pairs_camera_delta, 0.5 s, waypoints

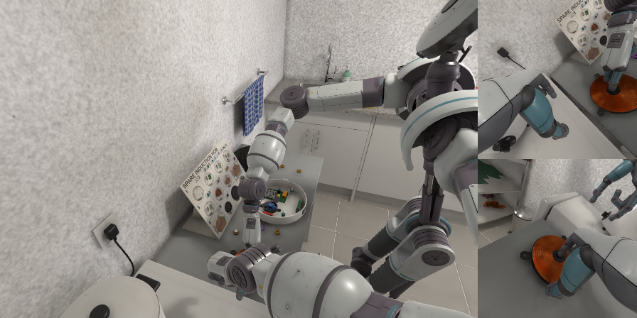R 60 367 1025, 4 83 56, -17 55 -81, 52, tips 22 8 153, 22 108 155, 9 54 93. L -36 378 778, 4 83 56, 77 33 -54, 50, tips 21 -10 153, 21 -106 155, 8 -54 93. Base. Camera 1702, -4 -83 -56

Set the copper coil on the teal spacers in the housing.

R: position x=+1 y=+10 z=+6 rotation rx=-0.1 ry=+0.0 rz=+0.0 grip=-2 thumb thumb_x=+0 thumb_y=+2 thumb_z=+0 index index_x=+0 index_y=-2 index_z=+0 middle middle_x=+0 middle_y=+0 middle_z=+1 | L: position x=+0 y=+1 z=+0 grip=-1 thumb thumb_x=+0 thumb_y=+0 thumb_z=+0 index index_x=+0 index_y=+0 index_z=+0 middle middle_x=+0 middle_y=+0 middle_z=-1 | base forward=+0 left=+0 turn_left=+0.0
